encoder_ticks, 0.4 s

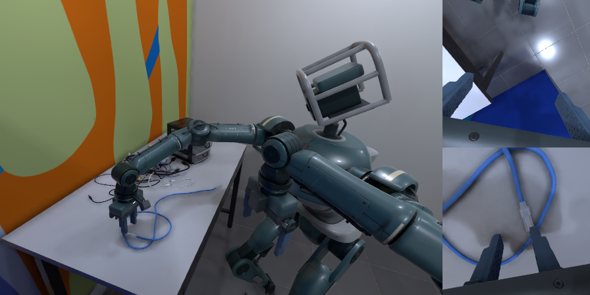R joints 94 20 -116 46 109 -74 68, 630 -224 25, 3 0 -100, 71 70 2, 36. L joints 113 39 -87 113 -66 99 -103, 368 125 240, 0 0 -100, 0 100 0, 110. Torso joints 259. Camera 658 380 618, -47 -77 -43, -87 47 10
3114,2274,729,2570,3292,1210,2823,36,3339,2491,1057,3339,1297,3169,875,110,259

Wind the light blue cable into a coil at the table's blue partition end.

3158,2295,738,2615,3285,1179,2856,36,3339,2490,1057,3339,1297,3169,876,110,259
